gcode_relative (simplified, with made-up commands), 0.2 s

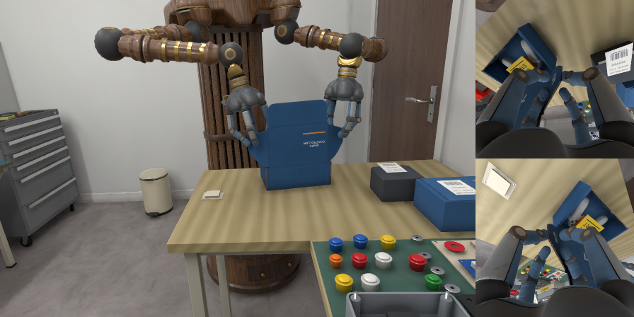R 615 -235 184, 19 15 -97, 47 86 22, 35, tips 0 -28 179, 27 0 179, 1 27 178, -26 0 179. L 711 30 183, 5 -23 -97, 19 96 -22, 35, tips 0 28 179, 27 0 179, 2 -27 179, -26 0 179. Base. Camera 1510 -675 440, -88 36 -31, 40 91 -8

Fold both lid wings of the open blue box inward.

T1 G91 G1 X-3.4 Y6.3 Z0.1 A0.1 B0.0 C-8.4 S33.0
T2 G91 G1 X-6.5 Y-2.2 Z0.0 A0.1 B-0.1 C8.4 S32.3
T2 M100 (middle) -1.0 -0.7 -0.1
